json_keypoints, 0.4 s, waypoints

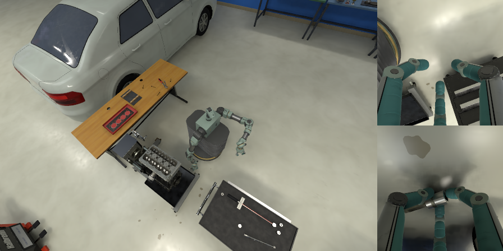R 102 -413 15, 1 -9 -100, 95 -31 4, 24, tips 0 -21 146, 17 10 145, -18 9 145. L 517 0 626, 17 0 -98, 92 35 16, 44, tips 0 30 147, 26 -15 146, -26 -15 146. Base. Camera 621 -795 2515, -39 31 -87, 73 68 -9
{"right": {"points": [100.3, -402.2, 134.4, 80.7, -406.2, 14.1, 122.7, -420.1, 15.8], "thumb": [0.0, -20.6, 145.6], "index": [16.7, 9.7, 145.3], "middle": [-18.1, 9.5, 145.3]}, "left": {"points": [496.5, 0.3, 744.2, 546.9, 11.6, 631.2, 487.6, -10.9, 620.8], "thumb": [0.0, 30.3, 146.8], "index": [26.0, -15.3, 146.3], "middle": [-26.0, -15.0, 146.5]}, "base": [0.0, 0.0, 0.000]}

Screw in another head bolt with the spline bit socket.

{"right": {"points": [100.0, -401.2, 143.8, 70.9, -402.2, 23.0, 131.7, -422.2, 25.5], "thumb": [0.0, -32.7, 146.3], "index": [25.6, 15.1, 146.2], "middle": [-25.9, 13.8, 146.3]}, "left": {"points": [496.5, 0.1, 744.1, 547.0, 11.5, 631.2, 487.5, -11.0, 620.7], "thumb": [0.0, 30.4, 146.8], "index": [26.1, -15.4, 146.3], "middle": [-26.0, -15.3, 146.4]}, "base": [0.0, 0.1, 0.001]}
